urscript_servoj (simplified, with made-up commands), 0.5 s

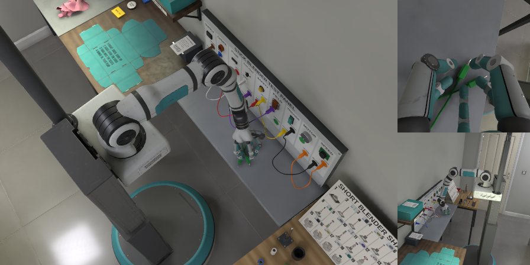R joints 6 85 81 124 -41 88, 490 -179 41, -23 -51 -83, -76 62 -17, 44, tips 0 -30 147, 29 -10 147, 18 25 147, -17 24 147, -28 -9 147. Torso joints 956. Base. Camera -69 -649 1692, 25 38 -89, 75 -66 -7
servoj([0.1040, 1.4888, 1.4131, 2.1716, -0.7069, 1.5289])
rq_move(184)
set_thumb([0.000, -0.030, 0.147])
set_index([0.029, -0.010, 0.147])
set_middle([0.018, 0.025, 0.147])
set_ring([-0.017, 0.024, 0.147])
set_little([-0.028, -0.009, 0.147])
set_torso([0.956])
set_base([0.000, 0.000, 0.0000])

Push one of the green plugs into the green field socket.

servoj([0.1080, 1.5221, 1.3992, 2.1505, -0.6895, 1.5514])
set_index([0.029, -0.009, 0.147])
set_base([0.000, 0.000, -0.0002])
